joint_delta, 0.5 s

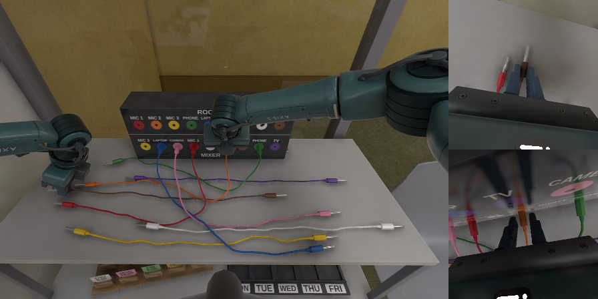R joints 99 7 -117 78 -106 59 -101, 592 -6 863, 48 -1 -87, 1 -100 1, 23. L joints 96 55 -118 94 -110 85 -47, 474 419 829, 0 48 -88, 100 -1 0, 13. Torso joints 345. Base. Head 0 41. Camera 114 0 1280, 75 0 -66, 0 -100 0

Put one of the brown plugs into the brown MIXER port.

R566551492629504565636500 L535447527584502538470488 T502 B500500500
